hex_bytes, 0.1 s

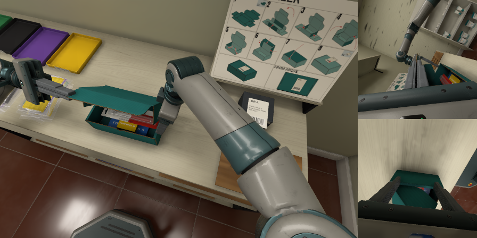R -49 539 269, -25 97 7, -28 0 -96, 101. L -310 399 271, 92 -7 -38, -15 84 -52, 2. Base. Camera 629, 0 90 44, 100 0 0

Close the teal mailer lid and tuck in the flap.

80480080080080080036B80383F8007D17FA930FF7800800800
